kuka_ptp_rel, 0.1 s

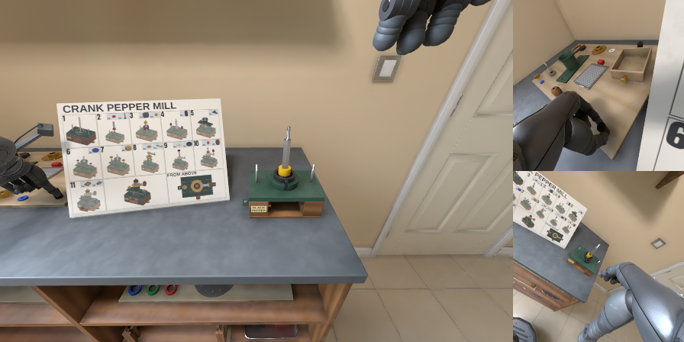R joints 169 27 -77 89 -61 115 -108, 304 -87 386, -3 0 -100, 100 0 -3, 96, tips 15 -12 123, 21 106 124, 4 106 125, -13 107 122, -28 104 102. L joints -38 123 41 64 86 -56 73, 648 587 39, 23 -12 -97, -49 -87 0, 4, tips 15 -33 124, 16 -60 125, 7 -44 72, -10 -40 64, -21 -39 58. Torso joints 133. Base. Head 0 17. Camera 215 2 368, 86 0 -52, 0 -100 0

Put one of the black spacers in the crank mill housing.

L: PTP_REL {A1 0.38, A2 0.17, A3 0.13, A4 -0.31, A5 0.30, A6 -0.49, A7 -0.47}
L: GRIP(0.0)
L: SET_thumb({thumb_x 0.0, thumb_y -1.6, thumb_z -0.6})
L: SET_index({index_x 0.3, index_y 1.4, index_z -0.6})
L: SET_middle({middle_x 0.0, middle_y -0.1, middle_z -1.2})
L: SET_ring({ring_x 0.0, ring_y 0.0, ring_z -1.2})
